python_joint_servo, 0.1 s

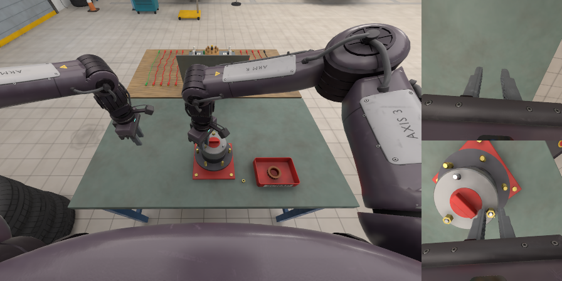R joints 104 5 -111 90 -71 14 118, 455 28 184, -1 -1 -100, -83 56 0, 19. L joints 116 52 -126 103 -72 11 -127, 479 288 193, 0 0 -100, -100 -9 0, 30. Torso joints 786. Base. Head 0 55. Camera 129 2 686, 57 0 -82, 0 -100 0
right.servo_j([1.821, 0.092, -1.935, 1.564, -1.237, 0.253, 2.056])
right.gripper.move(0.019)
left.servo_j([2.017, 0.908, -2.200, 1.798, -1.248, 0.198, -2.216])
left.gripper.move(0.030)
torso.move(0.786)
base.move(0.000, 0.000, 0.000)
head.move(-0.001, 0.961)

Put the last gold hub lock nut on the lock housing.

right.servo_j([1.921, 0.097, -1.963, 1.607, -1.208, 0.336, 1.981])
left.servo_j([2.018, 0.910, -2.200, 1.800, -1.249, 0.198, -2.215])
head.move(0.001, 0.962)
